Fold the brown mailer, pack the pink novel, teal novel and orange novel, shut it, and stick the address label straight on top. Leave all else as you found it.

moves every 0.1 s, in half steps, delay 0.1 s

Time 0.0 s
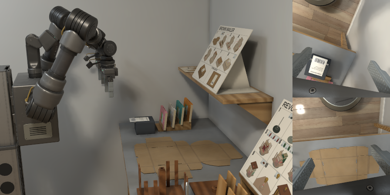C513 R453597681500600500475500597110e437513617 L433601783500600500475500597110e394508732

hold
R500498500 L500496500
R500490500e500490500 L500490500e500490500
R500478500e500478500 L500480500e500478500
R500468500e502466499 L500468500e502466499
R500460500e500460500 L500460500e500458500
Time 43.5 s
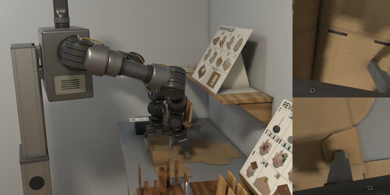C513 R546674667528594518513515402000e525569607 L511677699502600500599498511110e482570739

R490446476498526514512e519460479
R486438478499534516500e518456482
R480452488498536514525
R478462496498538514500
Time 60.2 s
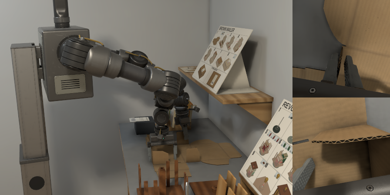C513 R515676666502600500401502489109e519575616 L548669716513599501510500400014e487567722

hold
L504502503500500500497
L504504503501500502497
hold
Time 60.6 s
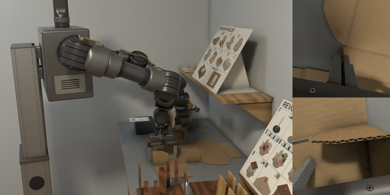C513 R515676666502600500401502489109e519575616 L548669716513599501510500400003e487567722

R495522496
L501504502501500497497
L499502503502500490500
L496496502503500479500
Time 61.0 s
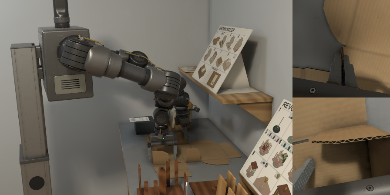C513 R515676666502600500401502489109e519575616 L548668716513599502510500401002e487567723

L492490502502500468500
L489488501502500461500
L487488500502500461500
L486488498502500461500
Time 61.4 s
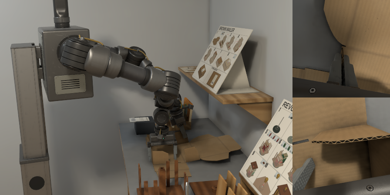C513 R515676666502600500401502489109e520575615 L547666716534594504510500401002e483563741

L484490499502502461500
L483492497504502460500
L480492497504500460500e463534546
L480494497504500460500e457548542
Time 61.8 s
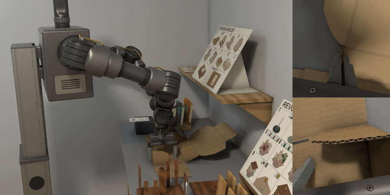C513 R515676666502600500401502489109e520575615 L543663715562578507510500401002e476566755

L480496497502502461500e456552533
L476498497502500470500e465544520
L470502498e471534517
L466506495e471526522
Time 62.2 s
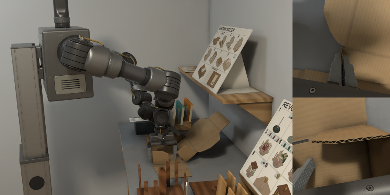C513 R515676666502600500401502489109e520575615 L539661715579561509511500401002e470574759

R498522496 L461510493499502507500e466524526
L460516491497504517500e465520529
L460522491498504530500
L461526490495504539500
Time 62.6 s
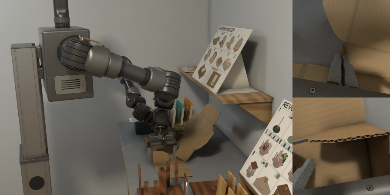C513 R515676666502600500401502488109e520575615 L533662715577563509512500401003e463579764

L461530490495504543500
L462534492496504545500
L467536492496504545500
L475536495495504543500
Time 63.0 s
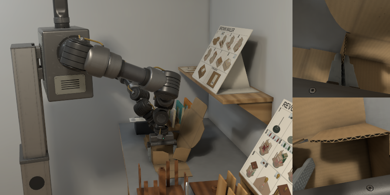C513 R515676666502600500401502488109e520575616 L527665714560580507512500401003e461581765

L485536497496504540500
L490538498497502533500
L495536498
L499532498
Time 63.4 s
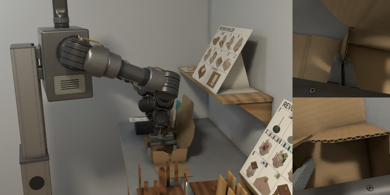C513 R515676666502600500401502488109e520575616 L523668714543590504511500401002e464580762

L502528499
L504522500500502504500
hold
hold
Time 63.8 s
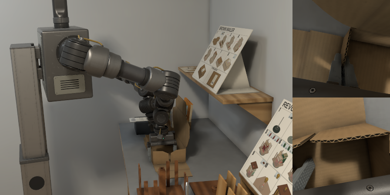C513 R515676666502600500401502488109e520575616 L522670713541591505511500401003e464581760

L507522501500502504506
L507528501
L505534502
L505532502
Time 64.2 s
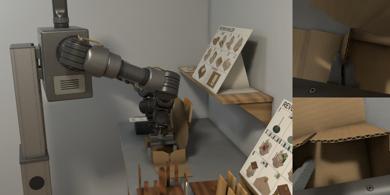C513 R515676666502600500401502488109e520575616 L522672713540591505511500401003e464582760

L505530502
L504526503
L504526503499500503500
L504524503
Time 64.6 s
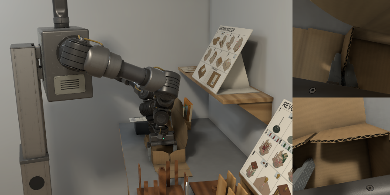C513 R515676666502600500401502488109e520575616 L522675714540592504510500401003e464583759

L504522503
hold
hold
R504514498498498510500
R504506500498496510500
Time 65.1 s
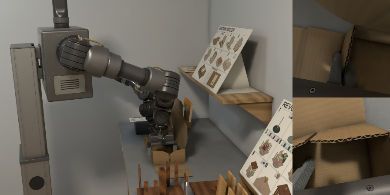C513 R515676666502600500401502488109e519575616 L522675714540591504510500401003e463584760

R500488500
R496466500499498507500
R494430501
R495404496500498500500
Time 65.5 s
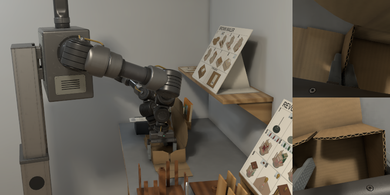C513 R514670666499600500401499487108e522571614 L522675714540592504510500401003e463584760

R503394487499496498500e531426477
R510406475499488498500e530418476
R522444451499476498500e527428461
R530480431498466496495e524454441
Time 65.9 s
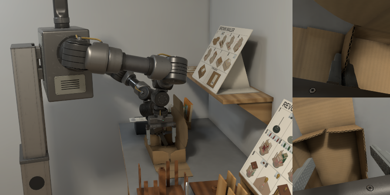C513 R514652662501600500402501481108e526559611 L522675714540592504510500401003e463584760

R533500425498462496500e518476435
R531504433499462498481e514484439
R526506446499460498500e510484450
R520508456497460499485
